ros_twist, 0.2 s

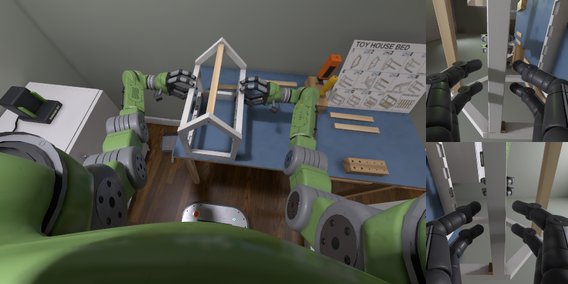R 591 -47 198, 0 100 -1, 0 1 100, 41, tips 19 -28 147, 18 28 147, -18 29 147, -18 -28 147. L 592 157 198, 0 -100 1, -1 -1 -100, 40, tips 18 28 146, 18 -28 146, -18 -28 147, -18 28 147. Base. Camera 96 8 726, 43 6 -90, 13 -99 0

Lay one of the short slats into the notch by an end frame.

right_twist: {linear: {x: -0.003, y: -0.086, z: -0.004}, angular: {x: 0.00, y: 0.00, z: 0.00}}
right_gripper: {position: 0.043}
right_thumb: {thumb_x: 0.000, thumb_y: -0.005, thumb_z: 0.000}
right_index: {index_x: 0.000, index_y: 0.011, index_z: 0.000}
right_middle: {middle_x: 0.000, middle_y: 0.006, middle_z: 0.000}
right_ring: {ring_x: 0.000, ring_y: -0.009, ring_z: 0.000}
left_twist: {linear: {x: -0.002, y: 0.077, z: -0.006}, angular: {x: 0.00, y: 0.00, z: 0.00}}
left_gripper: {position: 0.040}
left_thumb: {thumb_x: 0.000, thumb_y: 0.000, thumb_z: 0.000}
left_index: {index_x: 0.000, index_y: 0.000, index_z: 0.000}
left_middle: {middle_x: 0.000, middle_y: 0.000, middle_z: 0.000}
left_ring: {ring_x: 0.000, ring_y: 0.000, ring_z: 0.000}
cmd_vel: {linear: {x: 0.000, y: 0.000}, angular: {z: 0.00}}
